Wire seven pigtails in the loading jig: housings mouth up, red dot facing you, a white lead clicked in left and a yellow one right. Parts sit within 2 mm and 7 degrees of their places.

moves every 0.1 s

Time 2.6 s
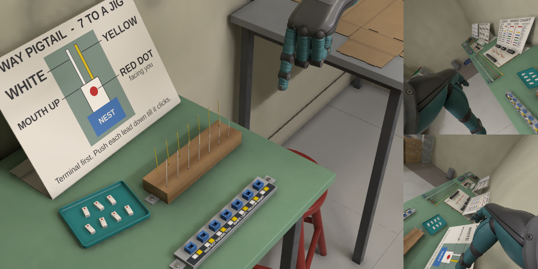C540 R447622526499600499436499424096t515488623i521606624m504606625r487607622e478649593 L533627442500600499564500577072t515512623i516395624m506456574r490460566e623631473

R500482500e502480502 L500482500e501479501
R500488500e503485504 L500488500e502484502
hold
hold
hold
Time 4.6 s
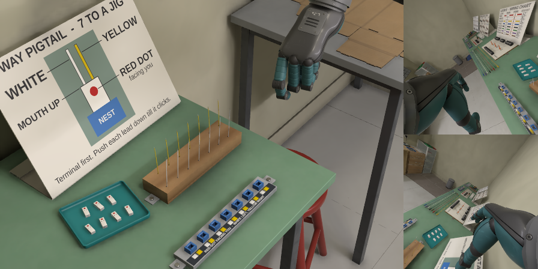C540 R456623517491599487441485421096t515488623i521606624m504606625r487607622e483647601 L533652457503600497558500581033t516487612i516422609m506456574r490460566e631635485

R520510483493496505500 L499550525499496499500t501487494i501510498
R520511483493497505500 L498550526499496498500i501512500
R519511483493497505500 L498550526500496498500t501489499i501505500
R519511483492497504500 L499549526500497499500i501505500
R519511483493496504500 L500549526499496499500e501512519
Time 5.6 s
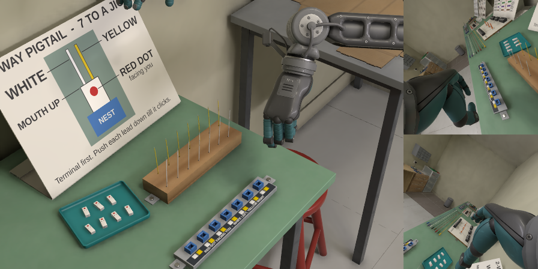C540 R473632500479591465454459421096t515488623i521606624m504606625r487607622e494653609 L532700481509599495548500588010t517471606i518437607m506456574r490460566e632648505

R503502497e494498504 L499510504500499500500t501494498i501505498m500500499r500500499
Lt500500501i500497501m500500501r500500501
hold
Li499497501
hold
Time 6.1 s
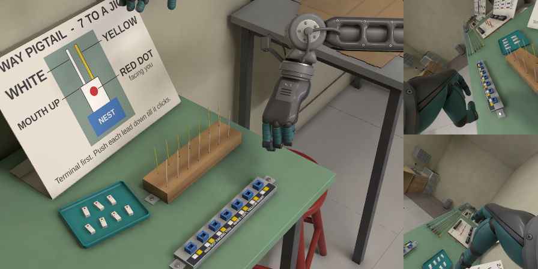C540 R473633499479591464454458422096t515488623i521606624m504606625r487607622e492652610 L532702483509599495547500588007t518469606i518437608m506457574r490460566e631649507

Re506502499
R500500499e517505496
Re525507494
Re523505495 L501500500
hold
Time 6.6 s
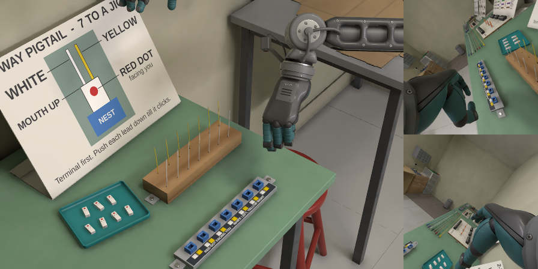C540 R474633499479591464454458422096t515488623i521606624m504606625r487607622e500654608 L532702482509599495547500588008t517469607i518437608m506457575r490460566e631649507

hold
hold
hold
hold
B506500497
B517500491
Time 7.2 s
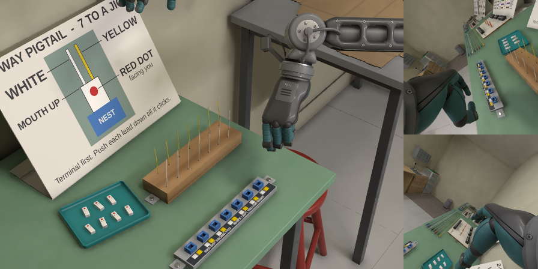C540 R473633499479591464454458422096t515488623i521606624m504606625r487607622e500654608 L531703482509599496547500588008t517469607i518437608m506457575r490460566e631648506

B532500484
B545500478
B556501473
B563502469
B566504467
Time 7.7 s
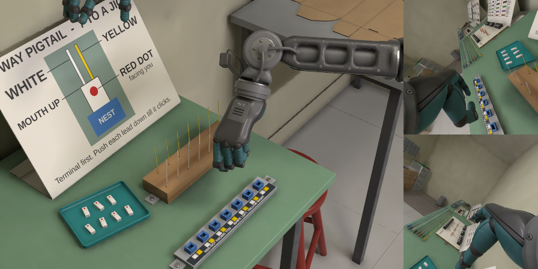C540 R448633488476591466447458426096t515488623i521606624m504606625r487607622e488654596 L505702466509599494555500584008t517469607i518437608m506457575r490460566e609648484

B567505467
B564507468
R500500501 L500500501 B559507471
B550507475
B538507480
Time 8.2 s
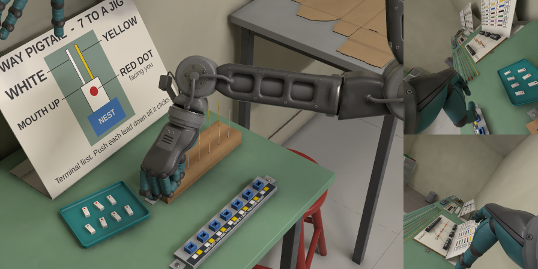C540 R421632477472591468440458432096t515488623i521606624m504606625r487607622e471654579 L475702449508599494563500578008t517469607i518437608m506457575r490460566e580648455

B525505487
B511502494
hold
hold
hold
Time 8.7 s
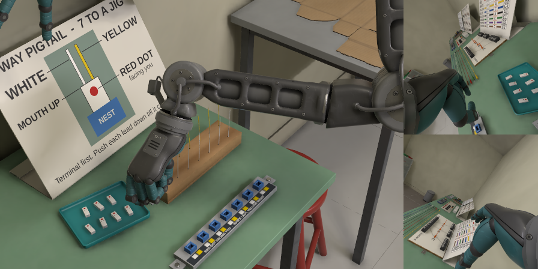C540 R418633476472591469439458433096t515488623i521606624m504606625r487607622e468654576 L472702447508599494564500576008t517469607i518437608m506457575r490460566e574648449

hold
hold
hold
hold
L489507504500503499500
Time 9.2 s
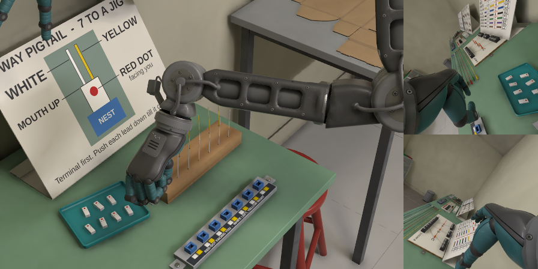C540 R418632475472591469439458433096t515488623i521606624m504606625r487607622e468654576 L472702447508599493565500576008t517469607i518437608m506457575r490460566e574648449

L478515509500507499500
L466522514501511498500
L461526517501514498500
L458528518500515498500
L457529518500515498500
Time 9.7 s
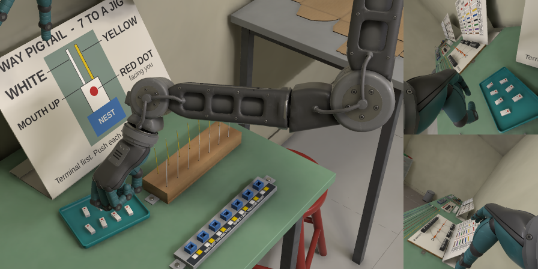C540 R418632475472591469439458433096t515488623i521606624m504606625r487607622e467654576 L454715454511599492579496561008t517469607i518437608m506457575r490460566e559651453

L457528518501515498500
L459527517501514498500
L468522514501511499500e465495507
L478515509500508499500
L489507504
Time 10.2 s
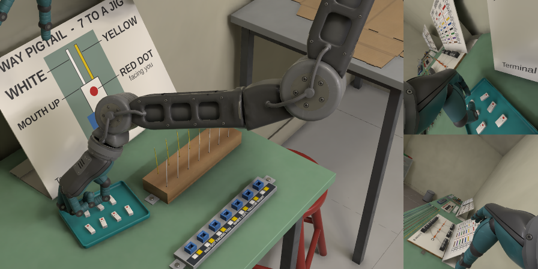C540 R418633475472591469439458433096t515488623i521606624m504606625r487607622e467654576 L438726461513599490589493544008t517469607i518437608m506457575r490460566e540649458

hold
hold
hold
hold
hold
L500501500
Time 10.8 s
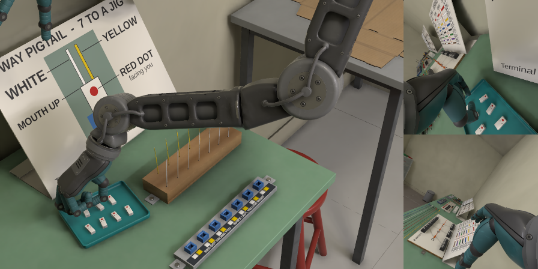C540 R418632475472591469439458433096t515488623i521606624m504606625r487607622e467654576 L437726461513599490589493544008t517469607i518437608m506457575r490460566e539649458

hold
hold
hold
L498502504500496501500
L495505509499492502500
L493508515498488503500
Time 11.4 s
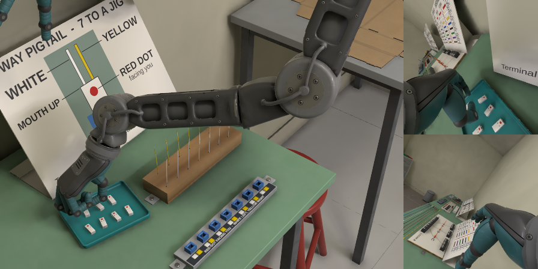C540 R418632475472591469439458433096t515488623i521606624m504606625r487607622e467654576 L436727463512599491587494549008t517469607i518437608m506457575r490460566e537649461

L492509516498486503500
L493509515498486503500
L494508512498489502500e484497515
L496509507498494501500e486495506
L497509502499498501500e489495500
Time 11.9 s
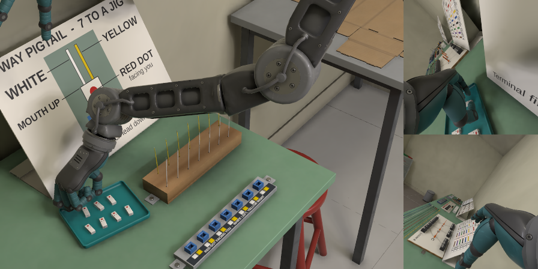C540 R418633475472591469439458433096t515488623i521606624m504606625r487607622e467654576 L433732469509599489576500565008t517469607i518437608m506457575r490460566e530649470

L499507501
hold
hold
hold
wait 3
L500501500
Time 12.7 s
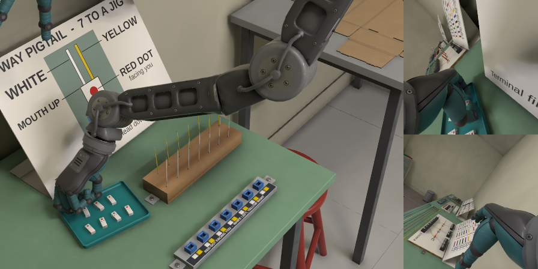C540 R418633475472591469439458433096t515488623i521606624m504606625r487607622e468654576 L433733470509599490576500565008t517469607i518437608m506457575r490460566e529648470

L500502500
hold
L500501500
L500501500
L500502500
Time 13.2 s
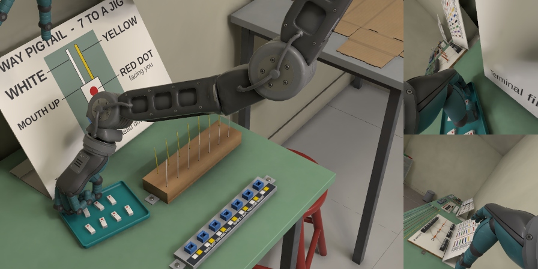C540 R418632475472591469439458433096t515488623i521606624m504606625r487607622e468654576 L433734470509599489576500565008t517469607i518437608m506457575r490460566e528648470

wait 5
L500501500
hold
hold
L501501500
Li500499501
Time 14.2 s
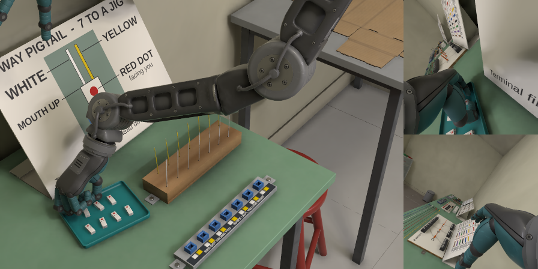C540 R418632475472591469439458433096t515488623i521606624m504606625r487607622e468654576 L433734470509599489576500565007t517469607i518437607m506457575r490460566e528648470

hold
hold
L500500500501504499500e500499492
L501498500501509498500e501497484
L502497497502513497500
L503497496502515496500
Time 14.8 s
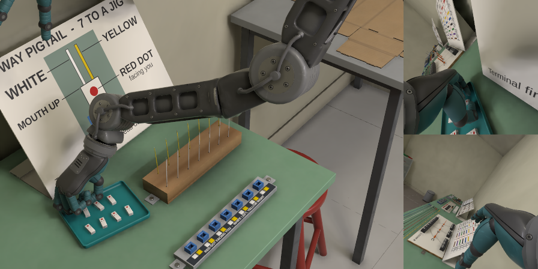C540 R418632475472591469439458433096t515488623i521606624m504606625r487607622e468654576 L433734469510599490582498557008t517469607i518437608m506457575r490460566e529647466

L503499496502513497500
L503500497502510498500
L501500498
L500500499501502499500
hold
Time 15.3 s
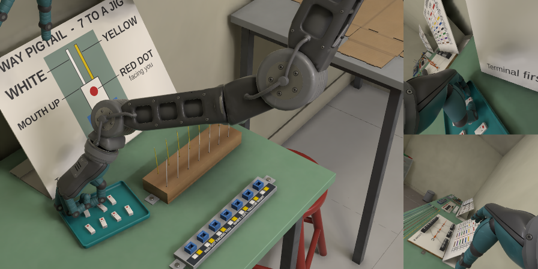C540 R418633475472591469439458433096t515488623i521606624m504606625r487607622e468654576 L435734468512599491589493544008t517469607i518436608m506457575r490460566e531647461

hold
hold
L500499499t500495500i500505500
hold
Li501505500
Li501506500
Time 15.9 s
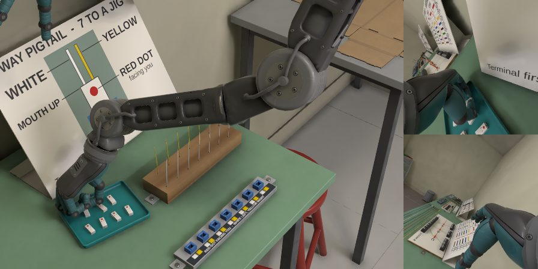C540 R418632475472591469439458433096t515488623i521606624m504606625r487607622e468654576 L434733468513599491589493544001t518465607i518441608m506457574r490460566e531647461

Lt500499500i501505500
Lt500499500i500505500
Lt500502499i500501499
L500500500t500499498i500503498m500500499r500500499
Lt501496497i501505496m500500497r500500497
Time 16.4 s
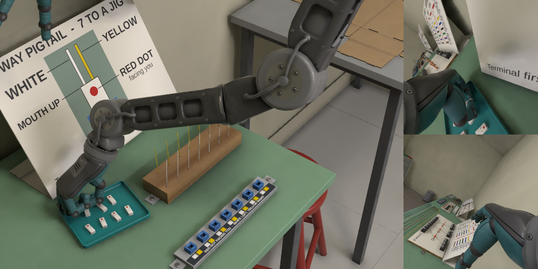C540 R418633475472591469439458433096t515488623i521606624m504606625r487607622e468654576 L434733468513599491589493544000t517466606i519445608m506457574r490460566e531647461

Lt501495497
Lt501494497i502507496m500500497r500500497
Li501507497m500500497r500500497
Lm500500497r500500497
Lt500493497m500500497r500500497
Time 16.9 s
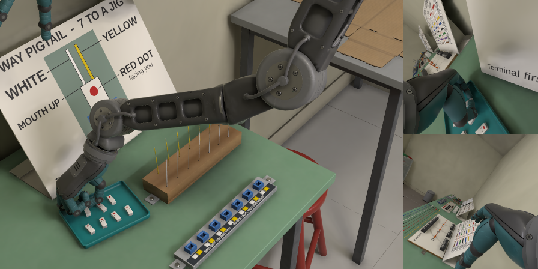C540 R418632475472591469439458433096t515488623i521606624m504606625r487607622e468654576 L434733468513599491589493544000t518466606i519445608m506457569r490460561e531647461

hold
Lm500500497r500499497
hold
Lm500500497r500499498
L500499500
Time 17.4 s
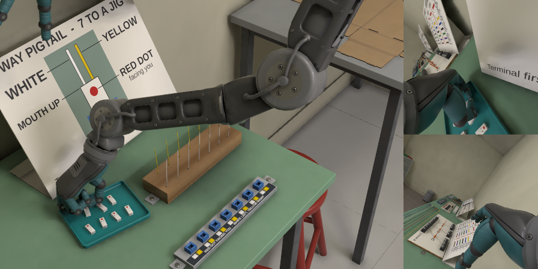C540 R418632475472591469439458433096t515488623i521606624m504606625r487607622e468654576 L434733468513599491589493544000t517466607i519446608m506456565r490459557e531647461

L500495500501500501500m500499498r500499499
L501489500503500504500
L502483498507499510500
L504478497512499517500m500499499r499499499e535504478
L508475495516498521500e545504476
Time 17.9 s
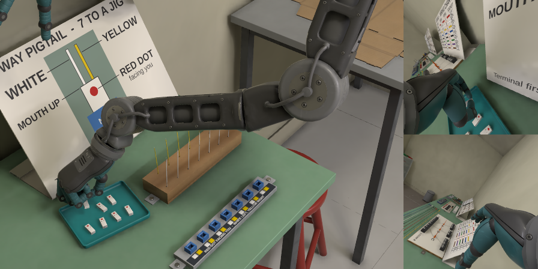C540 R418632475472591469439458433096t515488623i521606624m504606625r487607622e468654576 L434725468496600503590502544000t517466607i519446608m506455563r490457556e539648455

L512473493518497523500e551503478
L522478488519496523500
L533484483520495522500
L543492478521494521500
L548496477522493520500
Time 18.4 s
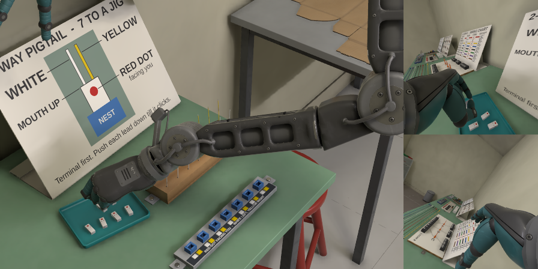C540 R418632475472591469439458433096t515488623i521606624m504606625r487607622e467654576 L448716461459585534582517555000t517466607i519446608m506455563r489457556e568648447

L550500476523493519500
L552501475523494519500
L553501473523494519500
L554501473523494518500
L553501474523494518500
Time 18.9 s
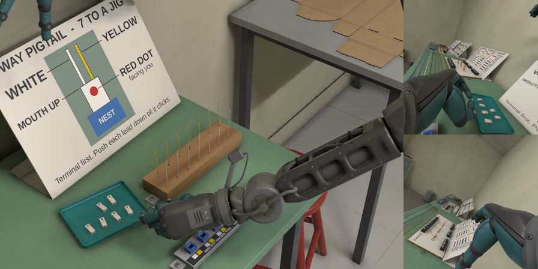C540 R418632475472591469439458433096t515488623i521606624m504606625r487607622e467654576 L472714449434550556570515570000t517466607i519446608m506455563r489457556e591644450

L551501475522494518500
L541501480518496515500
L529502487513497510500
L514501494507498506500
L506501498
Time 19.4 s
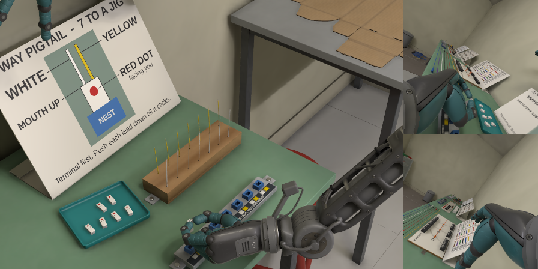C540 R418632475472591469439458433096t515488623i521606624m504606625r487607622e467654576 L487713442423522560563511577000t517466607i519446608m506455563r489457556e596642450

hold
hold
hold
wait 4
L499509501
L500518502
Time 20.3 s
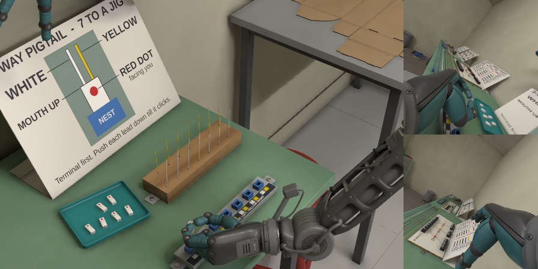C540 R418633475472591469439458433096t515488623i521606624m504606625r487607622e467654576 L487716442423522560563510577000t517466607i519446609m506455563r489457556e595643451

L499522503
L500520502
L500512500
L500505500
hold
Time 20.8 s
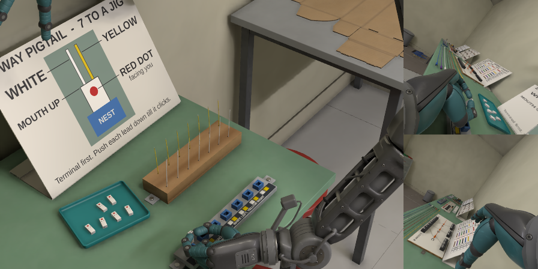C540 R418632475472591469439458433096t515488623i521606624m504606625r487607622e467654576 L487722443423522560563510577000t517466607i519446609m506455563r489457556e589646453

hold
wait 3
L501501499
L501503498
L500504498
L499503498
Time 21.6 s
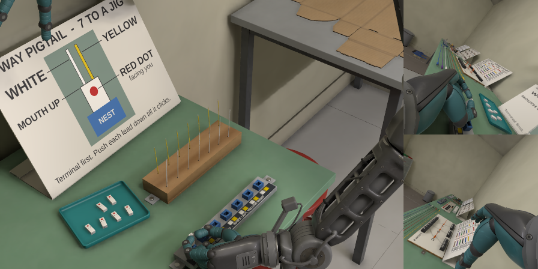C540 R418632475472591469439458433096t515488623i521606624m504606625r487607622e467654576 L488723442423522560563511577000t517466607i519446609m506455563r489457556e588647453

L499503499
L498502499
L498501500
L498501500
hold
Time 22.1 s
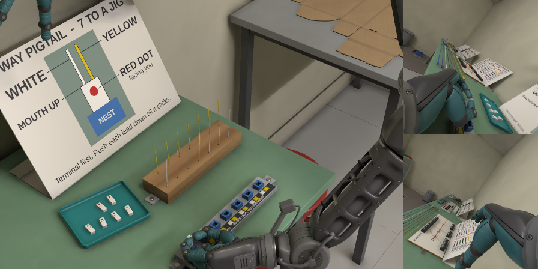C540 R418632475472591469439458433096t515488623i521606624m504606625r487607622e467654576 L487724442423522560563510577000t517466607i519446609m506455563r489457556e586647453

hold
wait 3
L499500500
hold
L499501500
hold
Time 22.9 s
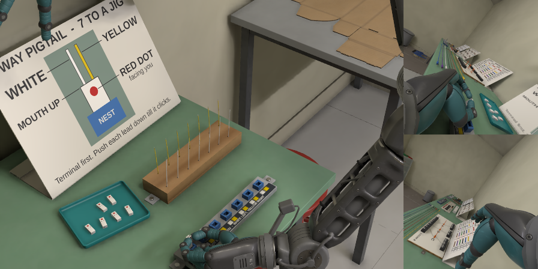C540 R418632475472591469439458433096t515488623i521606624m504606625r487607622e467654576 L486724442423522560563510577001t518466607i519446608m506455563r489457556e586647453

hold
hold
hold
L501500501
hold
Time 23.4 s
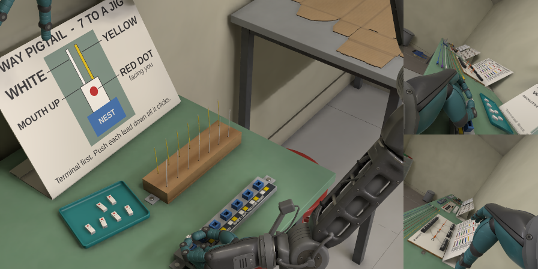C540 R418632475472591469439458433096t515488623i521606624m504606625r487607622e467654576 L487725442423522560563510577000t518466607i519446608m506455563r489457556e586647453

L502500501
L501500501
hold
L500501500
L500501500499501498500
